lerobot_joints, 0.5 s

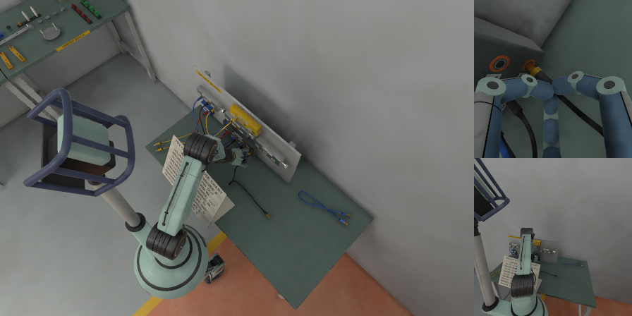R joints -22 49 109 -127 26 -39, 556 148 817, 59 -11 -80, -81 -10 -58, 1, tips 0 -8 130, 9 2 134, -9 2 134. Torso joints 304. Base. Camera 66 -338 2278, 28 32 -90, 72 -69 -2
{"j1.pos": -22.0, "j2.pos": 49.1, "j3.pos": 109.5, "j4.pos": -126.7, "j5.pos": 26.3, "j6.pos": -38.9, "grip.pos": 1, "thumb_x.pos": 0.0, "thumb_y.pos": -8.0, "thumb_z.pos": 129.7, "index_x.pos": 8.9, "index_y.pos": 2.1, "index_z.pos": 134.0, "middle_x.pos": -8.8, "middle_y.pos": 1.8, "middle_z.pos": 134.1, "t1.pos": 304.4, "forward.pos": 0.0, "left.pos": 0.0, "turn_left.pos": 0.0}

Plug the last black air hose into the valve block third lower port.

{"j1.pos": -21.6, "j2.pos": 51.9, "j3.pos": 108.0, "j4.pos": -137.2, "j5.pos": 33.2, "j6.pos": -29.3, "grip.pos": 0, "thumb_x.pos": 0.0, "thumb_y.pos": -3.4, "thumb_z.pos": 127.6, "index_x.pos": -5.8, "index_y.pos": -3.2, "index_z.pos": 122.9, "middle_x.pos": 5.9, "middle_y.pos": -3.3, "middle_z.pos": 123.7, "t1.pos": 304.6, "forward.pos": -0.2, "left.pos": 0.0, "turn_left.pos": 0.0}
